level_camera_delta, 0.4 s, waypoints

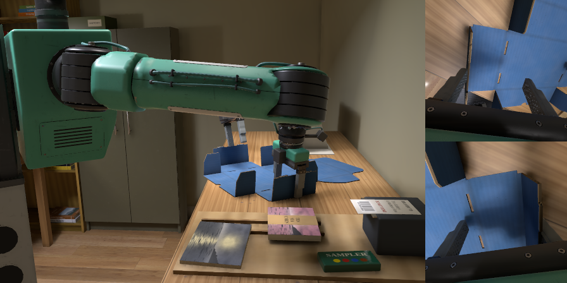R 200 371 1083, -4 99 12, 41 13 -90, 92. L 74 300 1361, 14 95 -29, 39 -32 -87, 88. Base. Camera 392, -1 21 98, 100 3 0

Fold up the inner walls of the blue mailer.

R502495498502500501499 L516552465503500502502 B500500501
